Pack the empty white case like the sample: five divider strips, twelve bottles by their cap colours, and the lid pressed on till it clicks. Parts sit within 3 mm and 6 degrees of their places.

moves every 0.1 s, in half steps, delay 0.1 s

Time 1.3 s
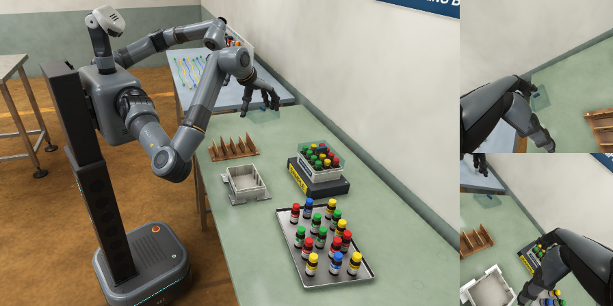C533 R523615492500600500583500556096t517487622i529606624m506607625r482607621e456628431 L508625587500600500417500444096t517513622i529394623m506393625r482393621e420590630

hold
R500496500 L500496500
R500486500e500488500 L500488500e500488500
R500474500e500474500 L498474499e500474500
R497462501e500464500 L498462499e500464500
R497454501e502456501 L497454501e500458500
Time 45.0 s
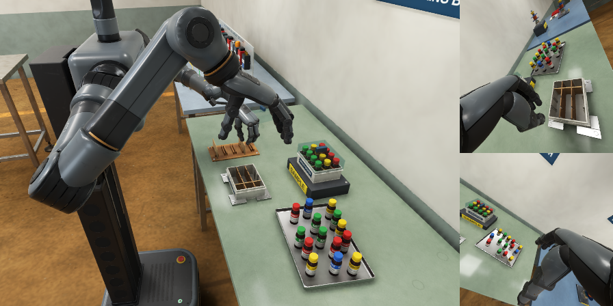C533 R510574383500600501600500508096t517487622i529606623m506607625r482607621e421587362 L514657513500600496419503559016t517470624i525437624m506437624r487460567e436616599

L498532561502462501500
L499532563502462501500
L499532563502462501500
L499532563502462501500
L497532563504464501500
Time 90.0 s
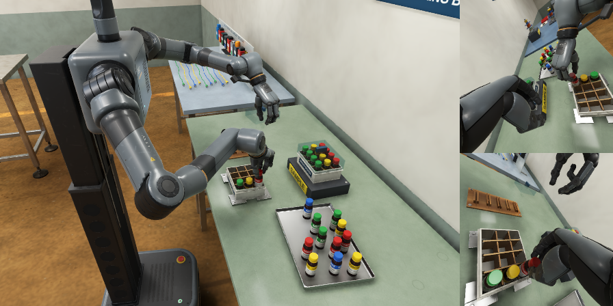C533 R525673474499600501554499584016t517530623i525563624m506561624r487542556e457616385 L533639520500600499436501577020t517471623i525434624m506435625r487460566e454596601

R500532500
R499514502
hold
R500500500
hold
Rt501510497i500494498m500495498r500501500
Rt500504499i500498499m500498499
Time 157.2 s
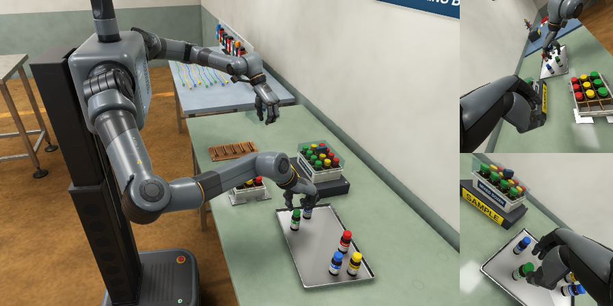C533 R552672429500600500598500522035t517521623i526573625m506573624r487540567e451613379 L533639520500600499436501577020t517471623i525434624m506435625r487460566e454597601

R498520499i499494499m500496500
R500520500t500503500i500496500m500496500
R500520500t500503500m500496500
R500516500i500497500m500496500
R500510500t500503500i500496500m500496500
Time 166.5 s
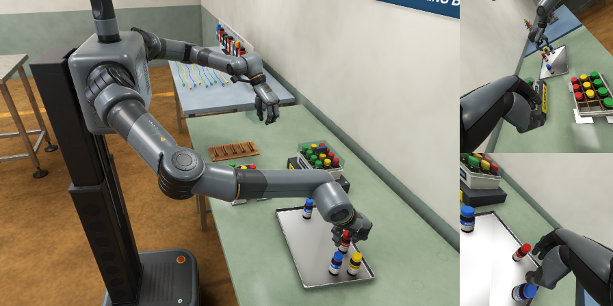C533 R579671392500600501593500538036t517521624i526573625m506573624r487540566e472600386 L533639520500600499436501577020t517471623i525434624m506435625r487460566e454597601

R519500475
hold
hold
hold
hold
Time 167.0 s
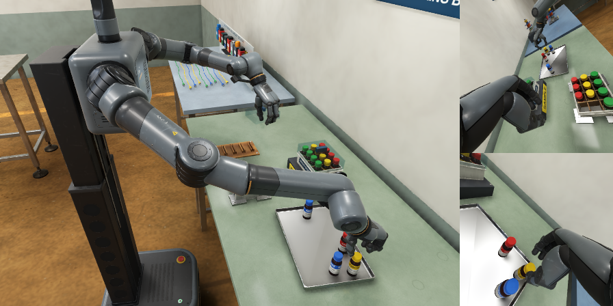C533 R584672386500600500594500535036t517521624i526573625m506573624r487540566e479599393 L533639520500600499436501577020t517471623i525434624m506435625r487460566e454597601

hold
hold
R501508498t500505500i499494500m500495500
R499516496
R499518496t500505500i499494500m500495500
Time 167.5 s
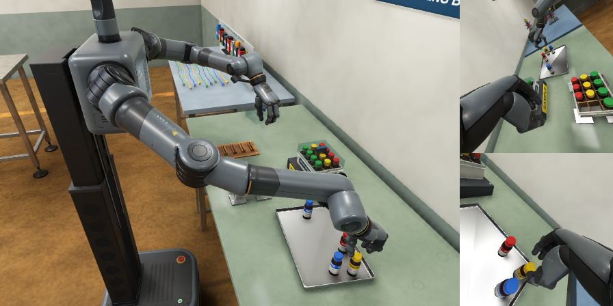C533 R584673385500600500594500534031t517523624i526570625m506571624r487540566e480600395 L533639520500600499436501577020t517471623i525434624m506435625r487460566e454597601

R501518498t500504500i499494500m500495500
R502516501t500504500i499494500m500495500
R499514502t500504500i499494500m500495500
R500510500t500499500i500498500m500495500
R500510500m500495500
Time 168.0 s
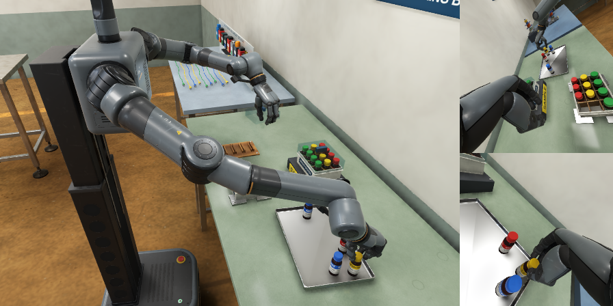C533 R584677385500600500594500535019t517528624i525563625m506563625r487540566e482601399 L533639520500600499436501577020t517471623i525434624m506435625r487460566e454597601

R500506500t500503499i500496499m500499500
Rt501511498i500494499m500499499r500500499
Rt501514497i499493498m500498498r500500497
Rm500497498
Rt501512497i499492497m500496498r500500497
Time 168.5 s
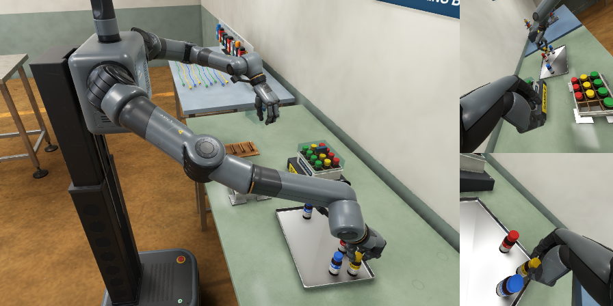C533 R584678385500600500594500535017t517528624i525562625m506561624r487540565e482601399 L533639520500600499436501577020t517471623i525434624m506435625r487460566e454597601

Rr500500497
Rr500500497
hold
Rr500500497
R500494500
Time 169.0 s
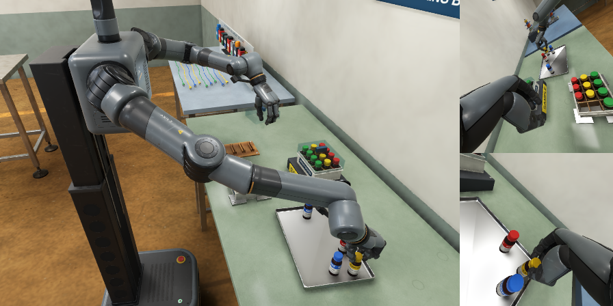C533 R584678385500600500594500534016t516528623i525561625m506561624r487540560e482601399 L533639520500600499436501577020t517471623i525434624m506435625r487460566e454597601

R500472500
R496444499t502513497r500501498
R489418507e466470433
R480408521500496500500t503513497m500495499r500501499
R464428549500492500500t503515496i499491497m500495498r500502499
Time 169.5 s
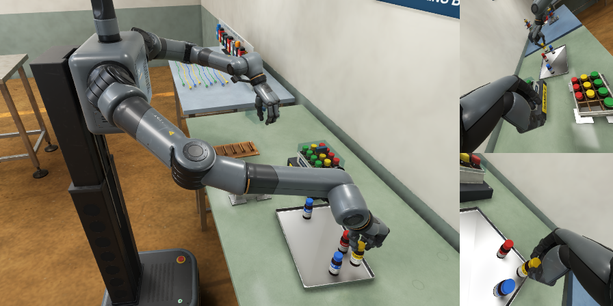C533 R583662387500600499593500536016t516529624i525561625m506561624r487541557e475595386 L533639520500600499436500577020t517471623i525434624m506435625r487460566e454596601

R448454575500488500500t503516495i499490497m500494498
R439474589501486503500t502517495
R438484593502484501500
R437488594500484500500
R438488593500484500500
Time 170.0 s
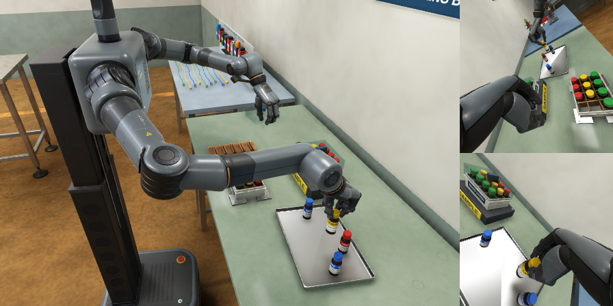C533 R568654410500600499588500547015t517529623i525562625m506561624r486543556e462592375 L533639520500600499436500577020t517471623i525434624m506435625r487460566e454597601

R438486591502484501500
R438488593501484503500e487490489
R438488593499484502500
R440486591500484500500
R439488589502486501500
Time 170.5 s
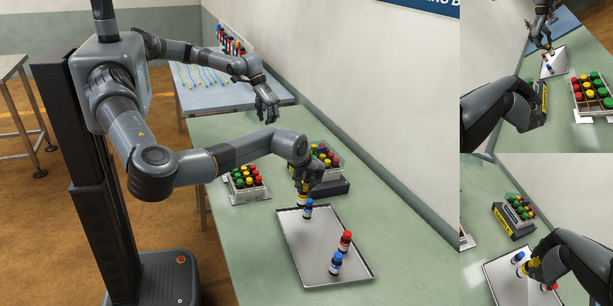C533 R552651435500600499580501560015t517529623i525562625m506561624r486543556e459590372 L533639520500600499436500577020t517471623i525434624m506435625r487460566e454597601

R438488591502486501500
R438488591499484502500
R438486591499484502500
R438486591500484500500
R438488591500484500500
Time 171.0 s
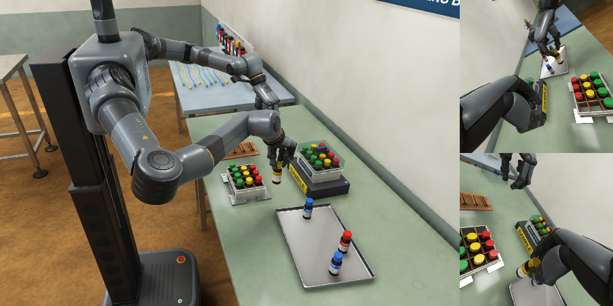C533 R537648458499600499572501569015t517529623i525562625m506561624r486543556e460594374 L533639520500600499436500577020t517471623i525434624m506435625r487460566e454597601

R438488591500486500500
R438486591502486501500
R441486589502484501500
R441490589499484502500
R441498589500484500500
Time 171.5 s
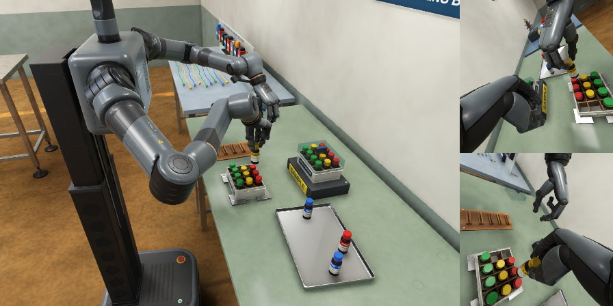C533 R519645486499600499560502580015t517529623i525562625m506561624r486543556e469603385 L533639520500600499436500577020t517471623i525434624m506435625r487460566e454597601

R443514584502486501500
R460548560502490501500t502511497i499492497m500496498
R481580531e493536525
R494582511t502512497i499491498
R499562502t502514496m500495498
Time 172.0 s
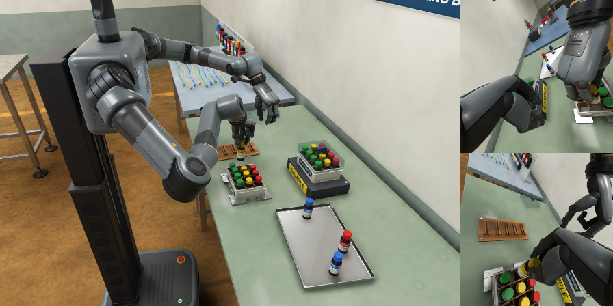C533 R510657500499600499554502584016t517529623i525562625m506561624r486543556e472611394 L533639520500600499436501577020t517471623i525434624m506435625r487460566e454597601

R501534498t502516496i499490497
Rt502512497i499492497m500496499
hold
hold
hold
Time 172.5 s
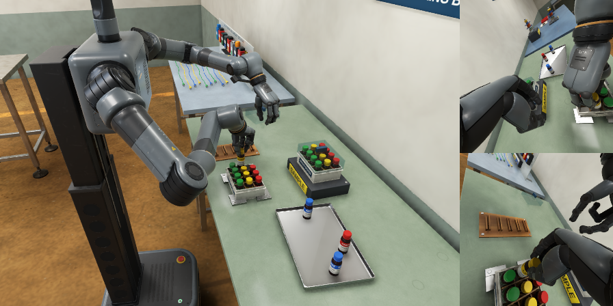C533 R510663500499600499554501584016t517529624i525562625m506561624r486543556e470614394 L533639520500600499436501577020t517471623i525434624m506435625r487460566e454597601

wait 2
R499506497503500499500
R499514496505500498500
R499522496
R501530498
R502542501501500498500
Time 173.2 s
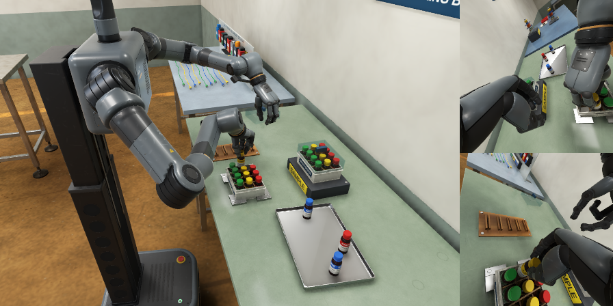C533 R510666499500600501554499584016t517529624i525562625m506561624r486543556e468615393 L533639520500600499436501577020t517471623i525434624m506435625r487460566e454597601

R501550503
R500544500
R500534500
R500518500
hold
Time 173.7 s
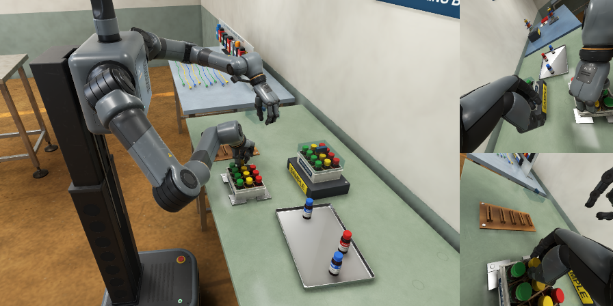C533 R511678499501600501554498584016t517529624i525562625m506561624r486543556e465620395 L533639520500600499436501577020t517471623i525434624m506435625r487460566e454597601

hold
hold
R500500500t501506499i500496499m500498499
R500502500t500501500i500499500m500499500
Rt500499500i500501500m500501500
Rt500499500i500502500m500502500
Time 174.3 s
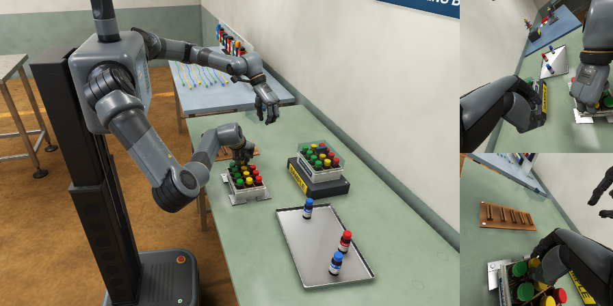C533 R511678499501600502554498584017t517528624i525562625m506561625r486543556e465620395 L533639520500600499436501577020t517471623i525434624m506435625r487460566e454597601

Rt500498500i500502500m500503500
R500496500t500497500i500503500m500503500
R498478499t500492500i501509500m500509500r500499504
R501456496t500494500m500509500r500497506
R512444483500504500500i501506499r500497507
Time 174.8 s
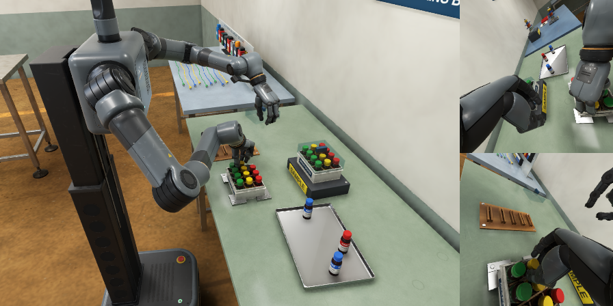C533 R511674499501600502554498584033t517521624i526571625m506570625r487541560e465619394 L533639520500600499436501577020t517471623i525434624m506435625r487460566e454597601

R527444465500510500500r500499506
R546466442499516502500r500500504
R563488424499522502500
R570500416500524500500r500500501
R570502414500524500500t500501500r500500501e489468466
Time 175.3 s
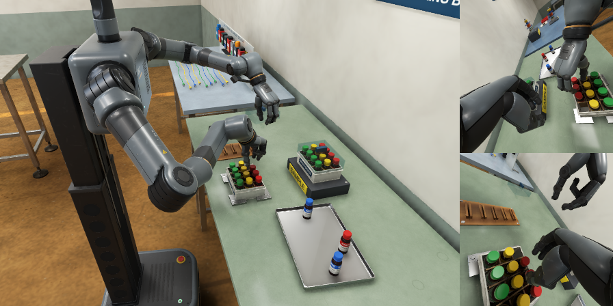C533 R524666482501600501567498575037t517520624i526573624m506573625r487540566e464611386 L533639520500600499436501577020t517471623i525434624m506435625r487460566e454597601

R568504414500524500500
R570502416500524500500
R570504416500524500500
R570502414498524499500
R568502414497526501500
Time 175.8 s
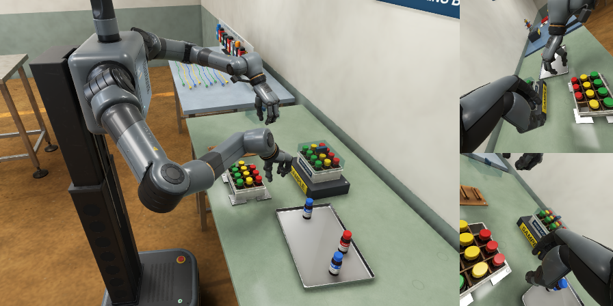C533 R542667458501600501582499558036t517520624i526573624m506573625r487540567e461605380 L533639520500600499436501577020t517471623i525434624m506435625r487460566e454597601

R568502416499526502500
R570504416500524500500
R570504414498524499500
R570502416498524499500
R570502416500524500500
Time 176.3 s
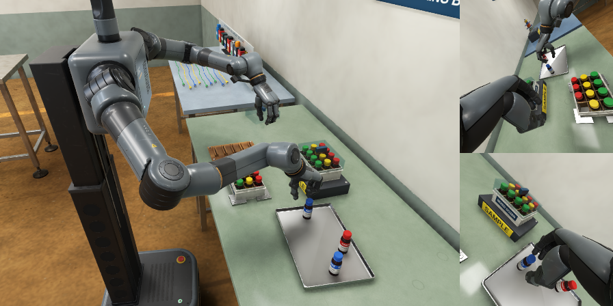C533 R561667435500600500593500537036t517520624i526573624m506573625r487540567e463602380 L533639520500600499436501577020t517471623i525434624m506435625r487460566e454597601

R570502416500524500500
R570502416498524499500e526492517
R570508416498524499500
R566512419499522497500
R552518436500518500500
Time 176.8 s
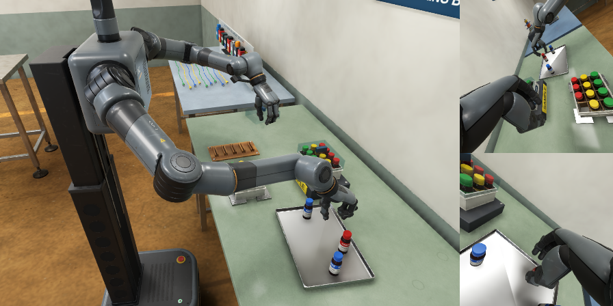C533 R579669411500600500599500515036t517520624i526573624m506573625r487540567e471602386 L533639520500600499436501577020t517471623i525434624m506435625r487460566e454596601

R539518454500514500500
R521512478
hold
hold
hold
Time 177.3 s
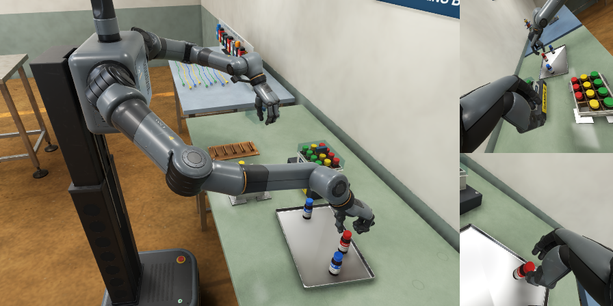C533 R584672405500600500600500509036t517520624i526573624m506573625r487540567e474602390 L533639520500600499436501577020t517471623i525434624m506435625r487460566e454596601

hold
hold
hold
R500506500t500506500i500496500m500495500
R500514500
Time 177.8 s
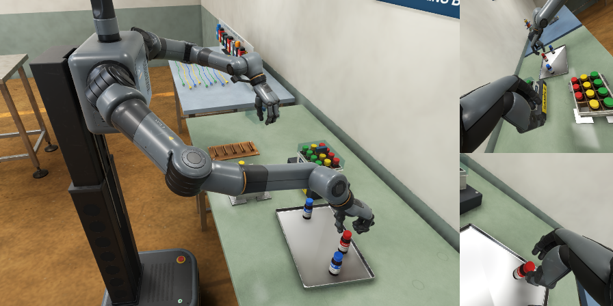C533 R584672405500600500600500509036t517521624i526573624m506573625r487540567e474603390 L533639520500600499436500577020t517471623i525434624m506435625r487460566e454596601

R500520500t500505500i500496500m500495500
R503520499t500505500i500496500m500495500
R502518501t500504500i500496500m500495500
R500514500t500505500i500496500m500495500
R500510500t500505500i500496500m500495500
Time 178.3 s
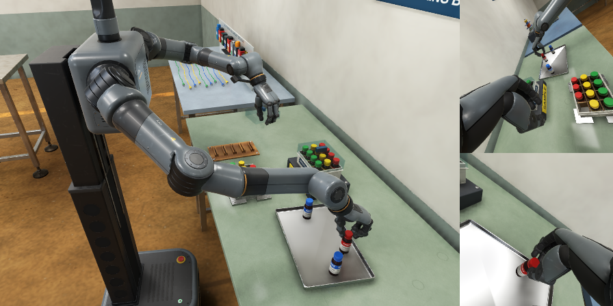C533 R585677405500600500600500509019t517529624i525566624m506564625r487540567e475605392 L533639520500600499436501577020t517471623i525434624m506435625r487460566e454596601

R500506500t500500499i500496500m500500499
Rt500506498i500499500m500498499
Rt501513496i500497499m500495498r500500497
R500504500t501515496i500495498m500494498
Rt502515496i500494498m500493497r500500497
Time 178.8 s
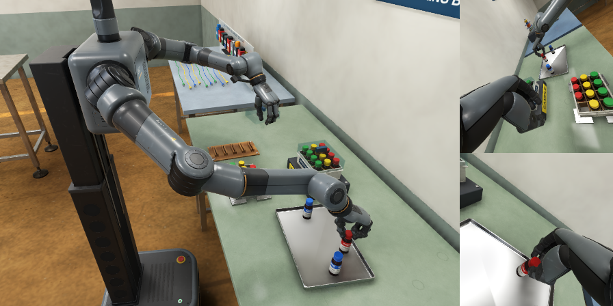C533 R585678405500600500600500509016t517531623i525565625m506563624r487540565e475605393 L533639520500600499436501577020t517471623i525434624m506435625r487460566e454596601

Ri499493498m500492497r500500497
Rr500500497
Rr500500497
hold
Rr500501497
R500498500
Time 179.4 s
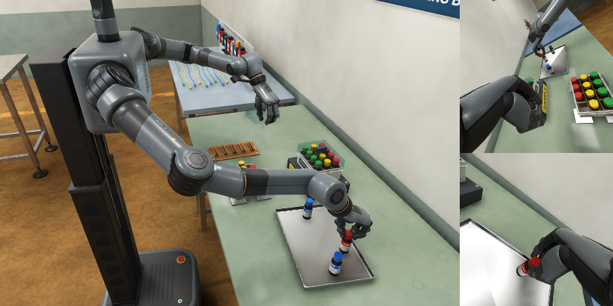C533 R584678405500600500600500509016t517531623i525565624m506563624r487540560e475605393 L533639520500600499436501577020t517471623i525434624m506435625r487460566e454596601

R498476499
R497448501r500501499
R494420506
R486408516500496500500
R469422540500488500500e484464462
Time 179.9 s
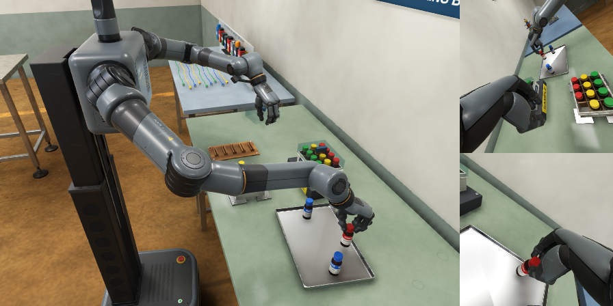C533 R584665406500600500600500510016t517531623i525565624m506563624r487542557e472600386 L533639520500600499436500577020t517471623i525434624m506435625r487460566e454596601

R451448566499482502500
R442472579499478502500
R440482585500476500500
R438486586500476500500
R439488584500476500500
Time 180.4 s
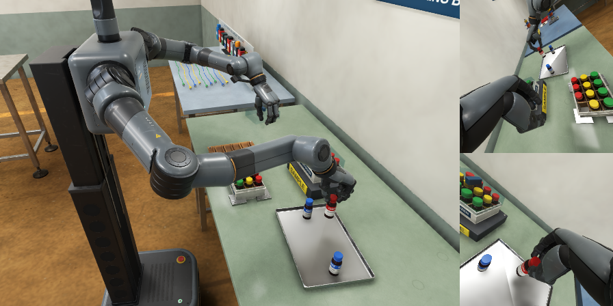C533 R571654425500600499596500528016t517531623i525565624m506563624r487542557e467596379 L533639520500600499436500577020t517471623i525434624m506435625r487460566e454596601

R439486584501476503500
R438486586501476503500
R440486587500476500500e502498501
R440488585500476500500e507498505
R440486585499476502500
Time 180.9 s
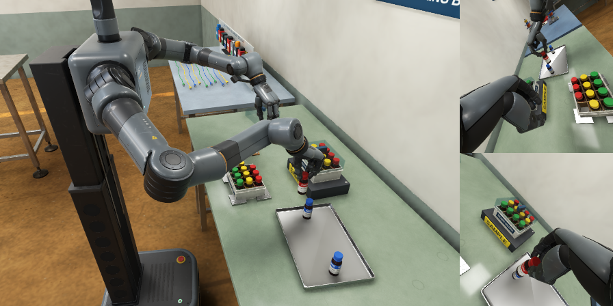C533 R556651447500600499589500546016t517531623i525565624m506563624r487542557e466596379 L533639520500600499436500577020t517471623i525434624m506435625r487460566e454596601

R440486585499476502500
R439486584500476500500
R440486585502476501500
R440486587502476501500
R439486584500476500500
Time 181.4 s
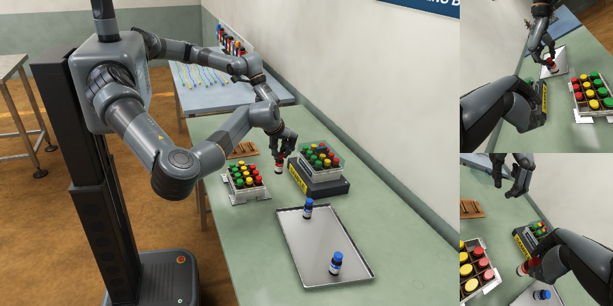C533 R539647473500600499574501567016t517531623i525565624m506563624r487542557e470599384 L533639520500600499436500577020t517471623i525434624m506435625r487460566e454596601

R439486584500476500500
R440488585499478502500
R443498584499478502500
R446518576500478500500
R462552553502486501500
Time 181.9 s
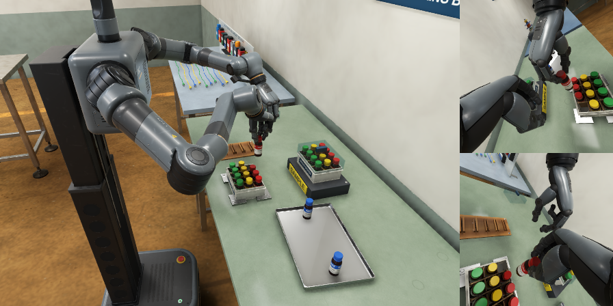C533 R523646496500600499558501581016t517531623i525565624m506563624r487542557e477605395 L533639520500600499436500577020t517471623i525434624m506435625r487460566e454596601

R483580526502494501500e491534518
R495580507
R500558500
R501532498
hold
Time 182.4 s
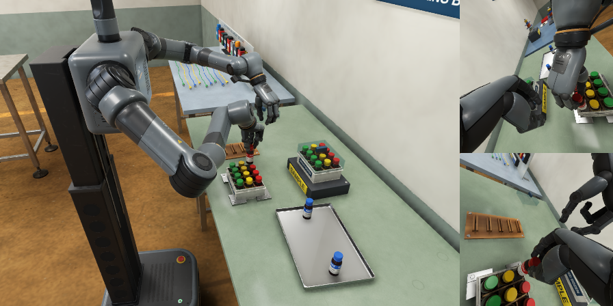C533 R519662502499600499554501584016t517531623i525565624m506563624r487542557e475611398 L533639520500600499436500577020t517471623i525434624m506435625r487460566e454596601

hold
hold
hold
hold
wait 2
R499512496501500498500
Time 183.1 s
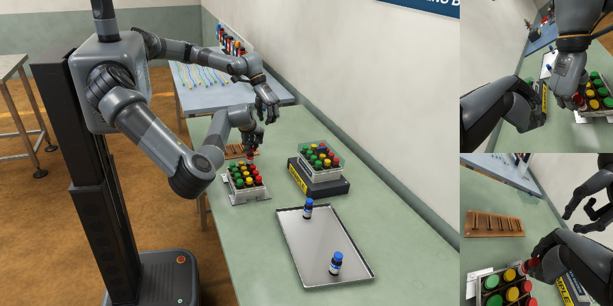C533 R519663501499600499554501584016t517531623i525565624m506563624r487542557e475612398 L533639520500600499436500577020t517471623i525434624m506435625r487460566e454596601

R498526493
R500542494503500499500
R500550500
R500552500
R500542500
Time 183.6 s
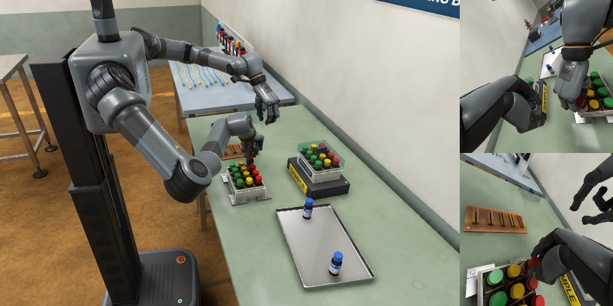C533 R519672500500600500554499584016t517531623i525565624m506563624r487542557e472615398 L533639520500600499436501577020t517471623i525434624m506435625r487460566e454596601

R499524502
hold
hold
hold
R501500498t501507498i500496499m500497499 L503508527500492500500t500507500i501494500m500494500
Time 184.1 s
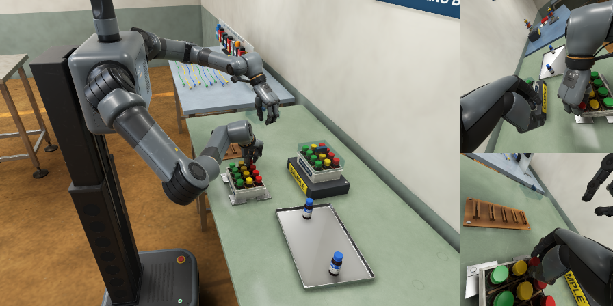C533 R519678501501600500554499584016t517531623i525565624m506563624r487542557e470618399 L533639520500600499436501577020t517471623i525434624m506435625r487460566e454596601

R501502498t499500500i500499500m500499500 L505516557500482500500t500508500i501493500m500492500
Rt500499500i500501500m500501500 L507524583500474500500
R497502501t500499500i500502500m500502500 L508530598500468500500
R499500502t500499500i500503500m500502500 L512532606500466500500
R500494500t500498500i500503500m500503500 L512532606500466500500
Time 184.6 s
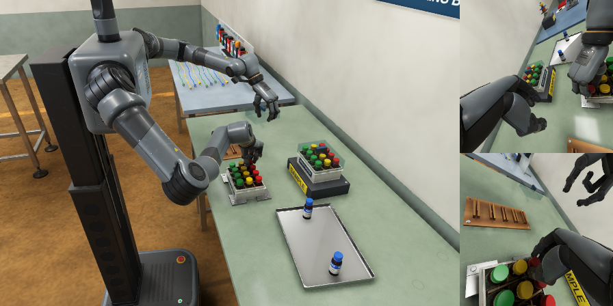C533 R519678501501600500554499584020t517529624i525567625m506565625r487542557e470618399 L536646542500600499419501559035t517479623i526427624m506427625r487460567e443595608

R500476500t500493500i501506500m500507500r500499503 L512530606500466500500
R499456496500498500500i500504500r500499505 L510532605500466500500
R507440481498492499500t500495500r500498506 L510532605502466501500
R518436462498486499500r500499506 L510532603502466501500
R531448437499478502500 L512530604500466500500
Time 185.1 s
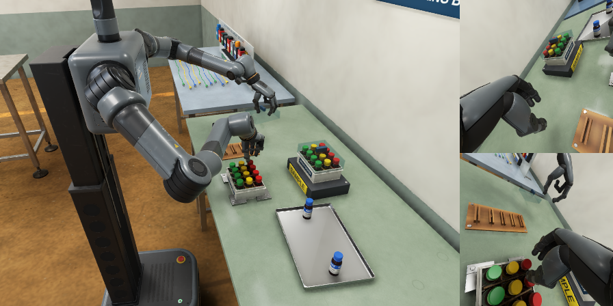C533 R521666496501600500550500587033t517522624i526572625m506572625r487540564e473610394 L539654571500600499405500530035t517479623i526427624m506427625r487460567e433594612

R545464414499470504500 L512532604500466500500e483498505
R551478403499464504500r500500501 L512532604502466501500
R552486402501464504500 L512532606502466501500
R551502403501464503500 L510532603500466500500
R549516409499466502500 L510532603500466500500
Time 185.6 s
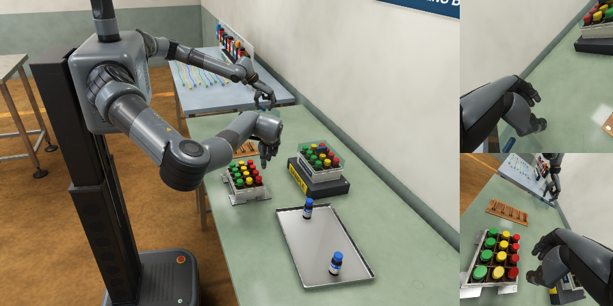C533 R534661471499600500521500598033t517522624i526572625m506572625r487540566e473593384 L542663600499600499400499498035t517479623i526427624m506427625r487460567e431596612

R539522427499472502500 L510532603502466501500
R529522449501480503500 L512530606502464501500
R514516473500490500500 L512530604501466498500
L512530599501468498500
L507526583502472501500
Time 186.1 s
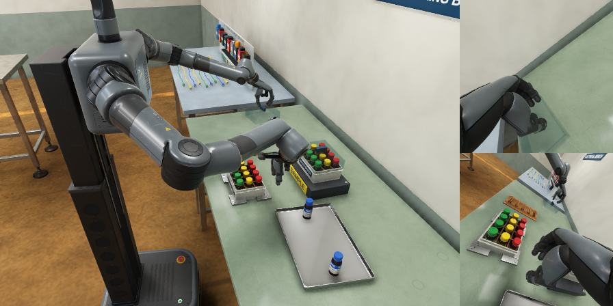C533 R540665459499600500506500600033t517522624i526572625m506572625r487540566e474593384 L546672628500600498406499467035t517479623i526427624m506427625r487460567e436601608

R500500500 L506518561502480501500
L504508531502490501500
hold
R498500499
L498500499
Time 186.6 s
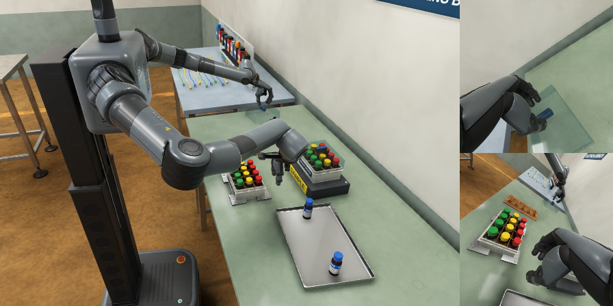C533 R540665459499600500506500600033t517522624i526572625m506572625r487540566e474593384 L547674636499600499409499458035t517479623i526427624m506427625r487460567e440603606

hold
hold
hold
hold
L500506500501498498500t500495500i500504500m500505500
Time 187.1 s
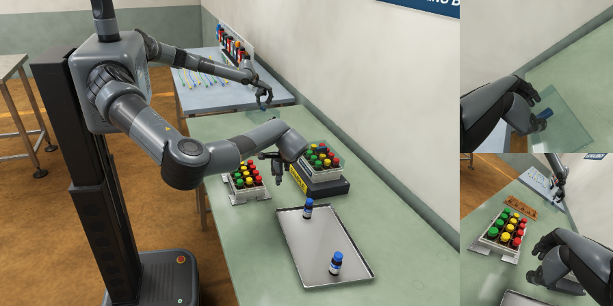C533 R540665459499600500506500600033t517522624i526572625m506572625r487540566e474593384 L547674636499600499409499458035t517479623i526427624m506427625r487460567e440603606

L499516502
L499522504t500495500i500504500m500505500
L499522504t500496500i500504500m500505500
L499520502t500497500i500504500m500505500
L500520500t500497500i500504500m500505500
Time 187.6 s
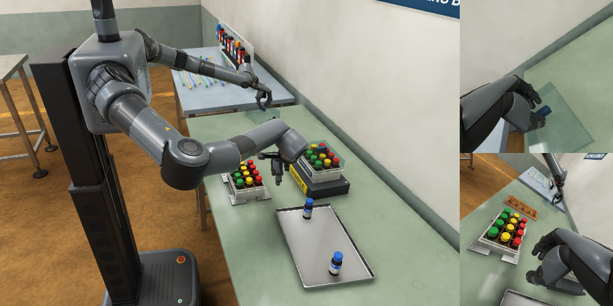C533 R540665459499600500506500600033t517522624i526572625m506572625r487540566e474593384 L546680637500600499410500457022t517473623i525434624m506435625r487460567e441606604

L501516498t500497500i500504500m500505500
L500512500t500496500i500504500m500505500
L500508500t500496500i500504500m500505500
L500506500t500499500i500504500m500506500
Lt500501500i500504500m500501499
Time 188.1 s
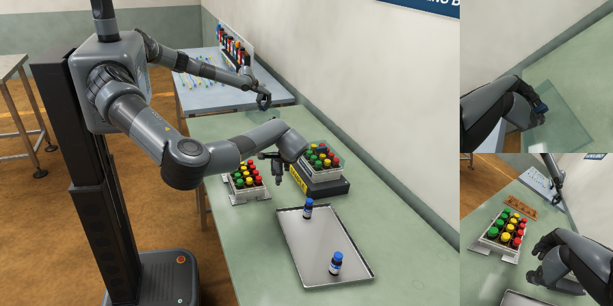C533 R540665459499600500506500600033t517522624i526572625m506572625r487540566e474593384 L547682637500600499410500457013t517469624i525439624m506441625r487460567e442607603

Li500504500m500500499
Li500504500
Lt500498500i500499500m500501500
Lt501486497i500505498m500506498r500500499
Lt503475491i499510495m500512494r500500497
Lt504469486i499516493m500515492
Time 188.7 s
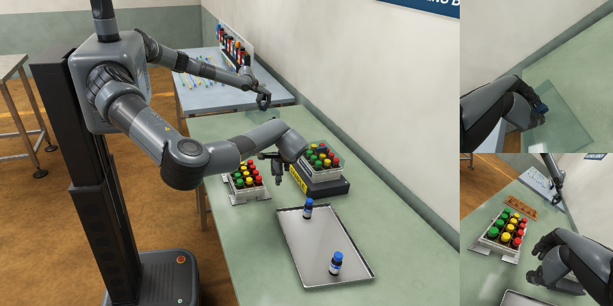C533 R540665459499600500506500600033t517522624i526572625m506572625r487540566e474593384 L547682637500600499410500457009t516468623i524442624m506442625r487460566e442607603

Lt504471487m500515492r500500497
Lt504471487m500516492r500500497
L498498499t504471488i499516494r500500497
L498476499r500500497e491482514
L499446497
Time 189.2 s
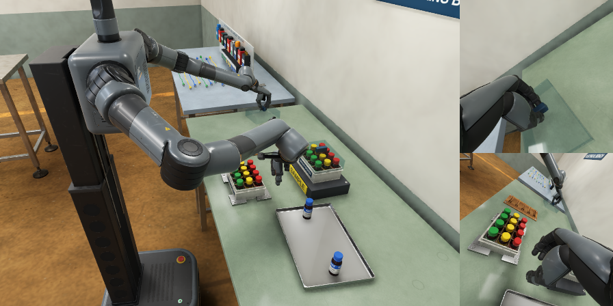C533 R540665459499600500506500600033t517522624i526572625m506572625r487540566e474593384 L547682637500600499410500457008t517467623i524442624m506443624r487460561e442607603

L498416489502504501500i499516493r500499497
L492406470500510500500
L486428438500522500500
L481460409500532500500r500499499
L478482395500536500500
